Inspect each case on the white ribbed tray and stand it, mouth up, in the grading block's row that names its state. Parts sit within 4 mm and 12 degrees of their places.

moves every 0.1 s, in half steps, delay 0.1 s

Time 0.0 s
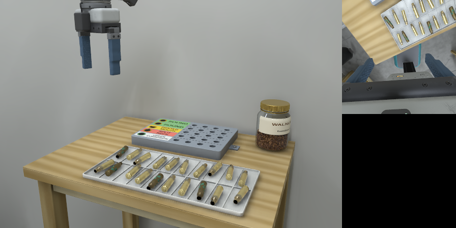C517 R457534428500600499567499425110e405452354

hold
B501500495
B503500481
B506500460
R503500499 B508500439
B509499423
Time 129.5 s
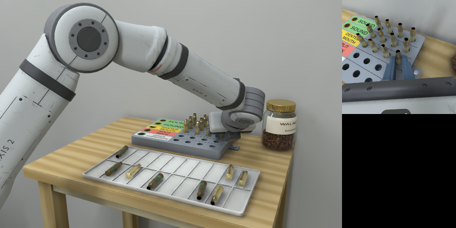C517 R531584463491558581599500511013e461512376

hold
hold
R502494492496502501500
R502490484489502502500
R502486476477504501500
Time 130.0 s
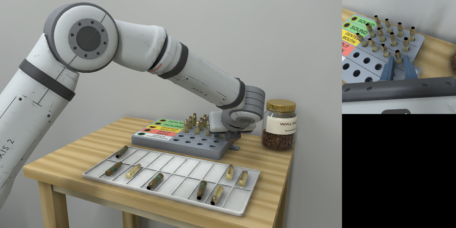C517 R531584462491560580599501510019e461512376

R500484473467506502500
R502482467460508503500
R501484459458508502500
R501486453460508503500
R499486452460508503500
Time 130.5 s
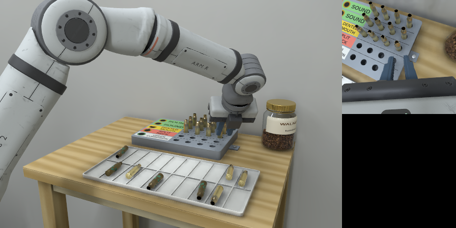C517 R532580453494581558600505504019e457509375

R499488452460508505500
R499490452458508504500
R499494451458508502500
R499496451460508503500
R497498450460508503500
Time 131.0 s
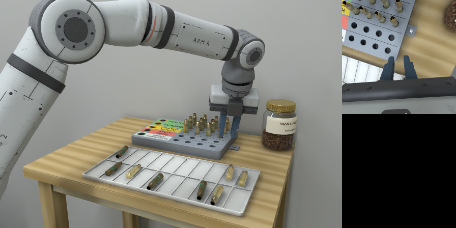C517 R531578441494596527600508494019e456509377

R497500450460508503500
R497502450460506503500
R497506450460506505500
R497512452458508504500
R497514454458508502500
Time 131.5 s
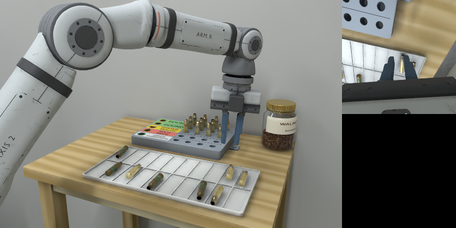C517 R531578428491599492599507485019e458512381

R498518458460508503500
R498520465460508503500
R498524475460508505500
R497522485460508503500
R500518492464506504500
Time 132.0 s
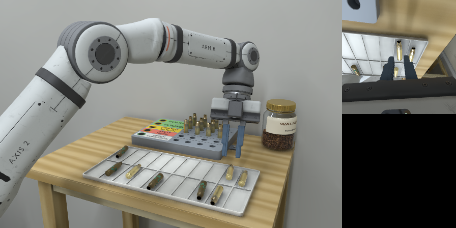C517 R530583419487590459597503476019e462518388

R499512496470504503500
R498506500481504502500
hold
hold
hold
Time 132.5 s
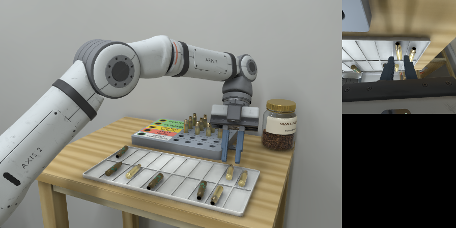C517 R530585418484581444596500472019e467527395

R502508500
R502516499
R500522498
R500520500
R500514500
R500508500
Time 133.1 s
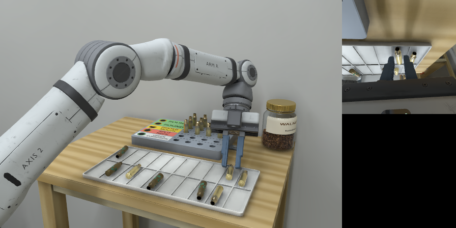C517 R530589418484581444596500472019e467527395

hold
hold
R500500500500500500490
hold
hold
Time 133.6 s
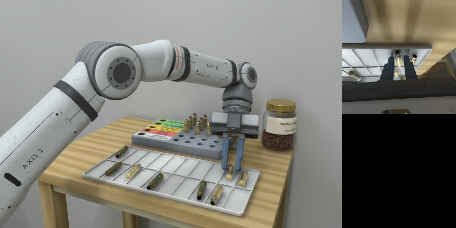C517 R530590418484581444596500472016e467527395

hold
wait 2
R498490501506498499500
R497482503515496499500
R495470505527496498500
R493466511536494496500
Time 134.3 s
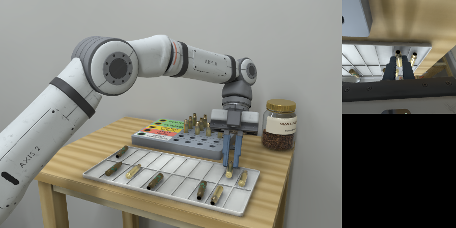C517 R530588419485585449597501474012e466525393

R485460521540492497500
R476458533540492497500
R471462543540492497500
R469468546540492497500
R466476547540494497500
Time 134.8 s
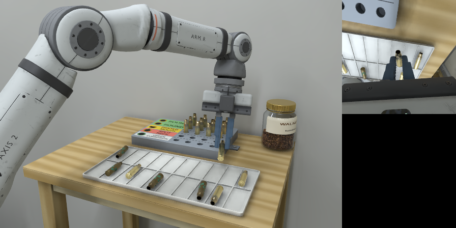C517 R525579426490598480598506482012e457513384

R467480552540494497500
R467484552540492497500
R467488554540492497500
R465492553540492497500
R466494556540492497500
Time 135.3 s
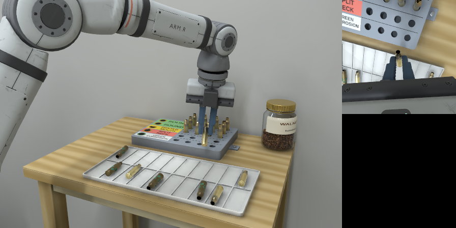C517 R517575440493599515599508491012e447504377

R466496556540492497500
R468500556542492498500
R469502554542494496500
R471506555540494497500
R473508553540492497500
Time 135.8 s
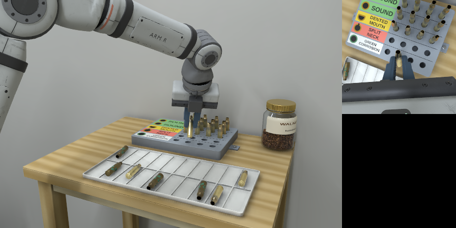C517 R508575454494587548600506500012e440500372

R478512550540490497500
R484510539540492497500
R488510532540492497500
R494510523535494498500
R499508514530494497500
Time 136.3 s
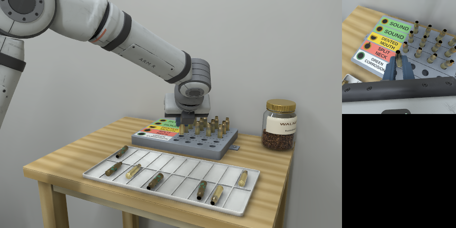C517 R503577465492566574600502509012e440499372

R501502506519496498500
hold
hold
hold
R498502500
R498506500
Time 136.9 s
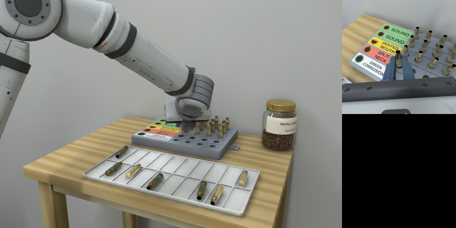C517 R504578466491558581599500511012e442500372

R500510502
R500512500
R500512500
R500510500
R500510500
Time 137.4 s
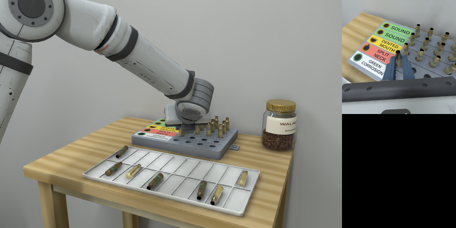C517 R503581466490558581599500512012e443501372

R500512500
R500510498
R500510500
R500510500
R498508500
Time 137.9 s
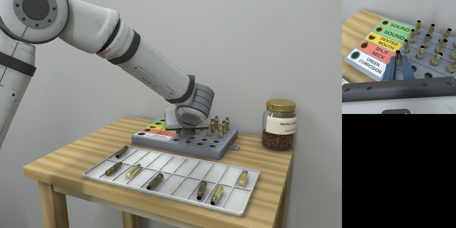C517 R504583466490558581599500511012e444501373

R498504500500500500507
hold
R500500500
hold
hold
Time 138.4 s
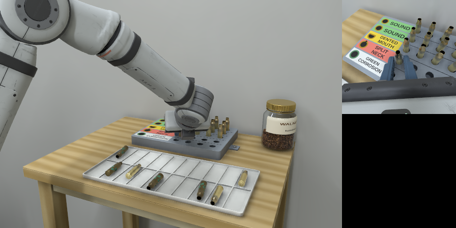C517 R503584466491558581599500511019e444502373

hold
R500492490498502500500
R504484476496504501500
R506476458492510500500
R509472445489514502500
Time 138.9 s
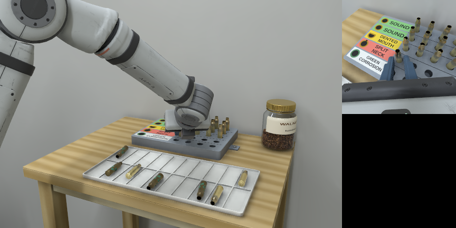C517 R504583464491559580599501510019e443501372

R511472427487516501500
R515474411485516503500
R518478399485516503500
R519482395485514503500
R521490396487514501500
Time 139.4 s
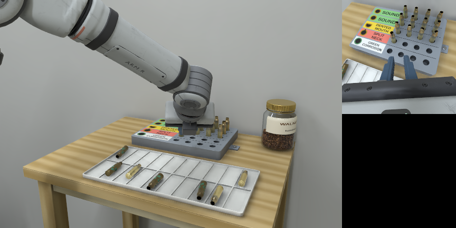C517 R507577445501567574600502497019e433495362

R521496396487516503500
R521500396485516503500
R521504394485516503500
R523512396485514501500
R523516396485516501500
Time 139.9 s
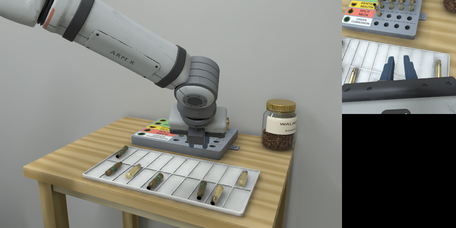C517 R512575418509576565598503483019e426492353

R521522404485516503500
R518526416485516503500
R514530433485514503500
R510530449485514501500
R507528471487514501500
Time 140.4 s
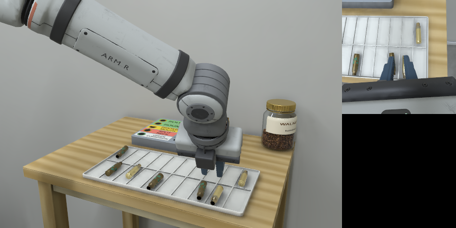C517 R517581395516583553595502469019e425492350

R506522485489512502500
R501514494
hold
hold
hold
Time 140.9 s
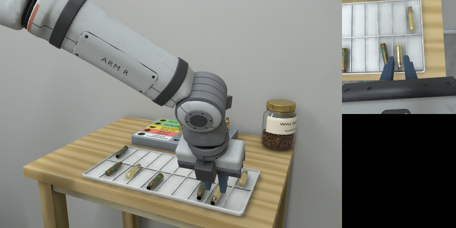C517 R517586390519587546592500462019e425492350

R500508502500502500500
R500516502
R500522502500502500500
R500520500
R500514500
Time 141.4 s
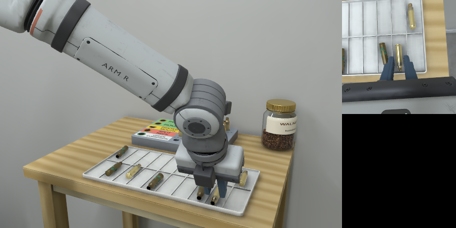C517 R517589391519587546592500461019e426492350

R500508500
hold
hold
R500500500500500500490
hold
hold
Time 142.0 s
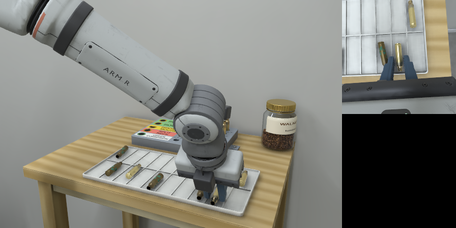C517 R517591391519587546592500461019e427492350

hold
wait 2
R500490502499504506500
R499480504497510512500
R500474508493516519500
R499470514492522527500
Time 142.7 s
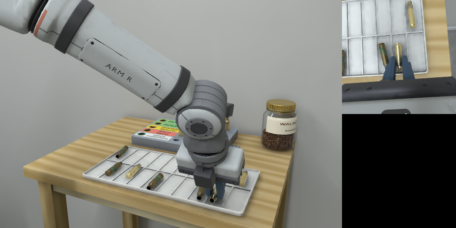C517 R517589391517588544591504458012e427492351

R498468524491526531500
R498466536493526531500
R496470544493526531500
R497474549493526531500
R496478552492526533500
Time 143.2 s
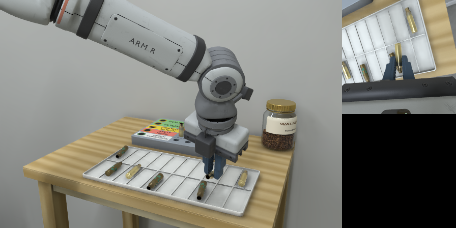C517 R517581398503593535576521439012e431494354

R493482554492526533500
R495486554493526531500
R495488554493526531500
R495488556493526531500
R495492556493526531500
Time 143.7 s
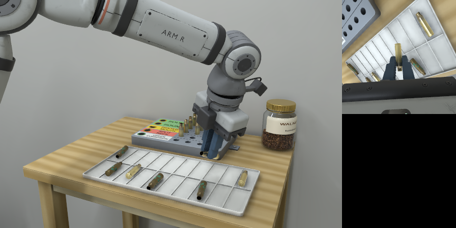C517 R516576412484594530552534421012e442498361

R495492556493524531500
R495494556493526531500
R495496556493526531500
R495496556493526531500
R495496556493526531500
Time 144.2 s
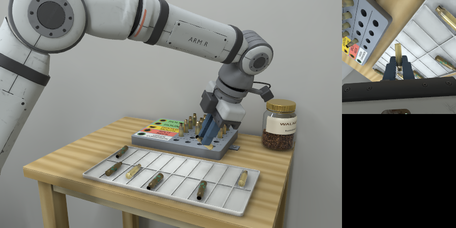C517 R515575426465589529522538410012e453505370

R495498556495526532500
R495500556495526532500
R495502556492526533500
R495502556492526533500
R495504556493526531500
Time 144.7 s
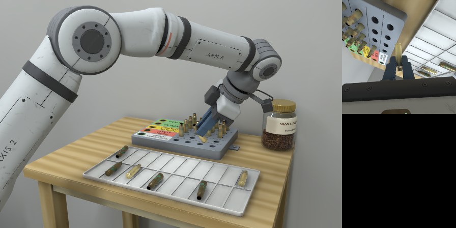C517 R514574441448579533490533406012e463514378

R495504554493526531500
R495506556493526531500
R496508552493526531500
R495508546493526531500
R495510538493526531500
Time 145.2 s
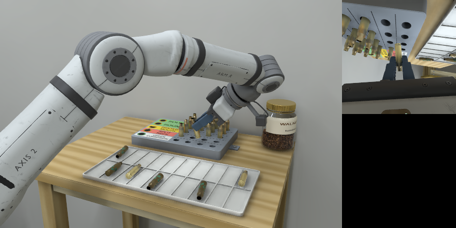C517 R512576455437565541461519410012e470523385

R497510530493526531500
R499508520494524527500
R499504512495520521500
R499502506497510514500
hold
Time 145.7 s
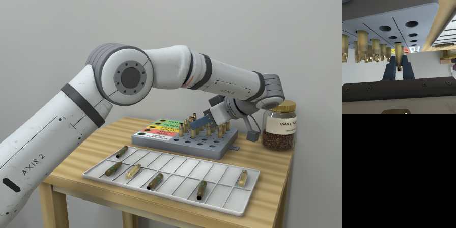C517 R512578463432552552440501420012e473528387

hold
hold
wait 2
R500502500
R500506500
R500510500
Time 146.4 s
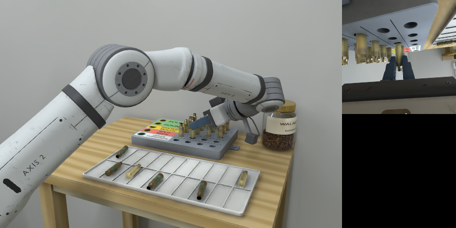C517 R512578463431550552439499421012e474528387

R498512500
R498510500
R500510500
R500512500
R500512500
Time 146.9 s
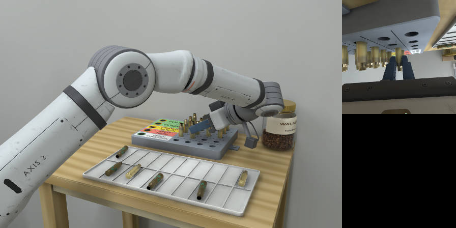C517 R512581463431550552439499420012e474529387

R500510500
R500510498
R500510498
R500508500
R500506500500502500507
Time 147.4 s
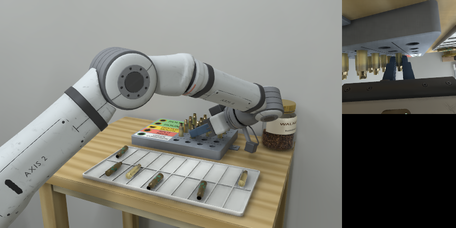C517 R512584463431550552439499421012e475529387

R500500500500500500500
hold
hold
hold
hold
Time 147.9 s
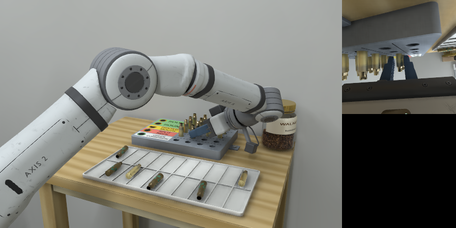C517 R512584463431550552439499421019e475530387

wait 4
R505494495499496498500
R511490490497492493500
R514488483494482484500
R515486479493474478500
R519484474491470475500
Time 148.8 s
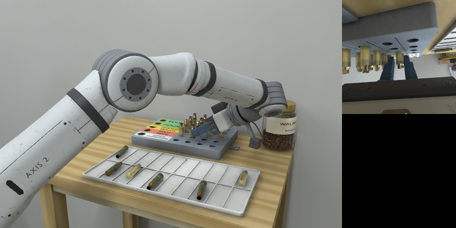C517 R514582461431555547444501417019e475531388

R522484466491468475500
R523486462494468474500
R522488460494466474500
R520490458496466474500
R520492458495466476500
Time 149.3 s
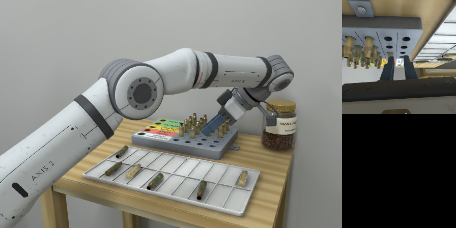C517 R519579452435573524470505405019e477535390

R520492458497466477500
R520494458499466477500
R519496455499464479500
R519496455501464480500
R518498457500462482500
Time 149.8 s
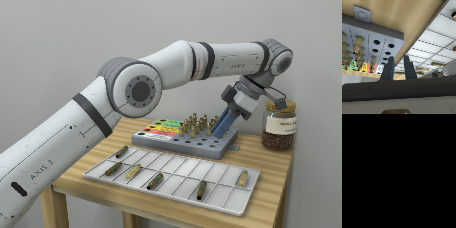C517 R525577441447585504502506400019e476534390

R517498455502462484500
R519500455501460488500
R517500455502460490500
R517504455502460492500
R517504455501460494500
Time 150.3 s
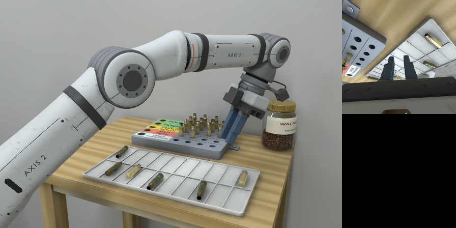C517 R529577430460591490536506407019e473529388

R517506455498460500500
R516508457496460501500
R515512456495460505500
R513512456493460504500
R514516460490460506500
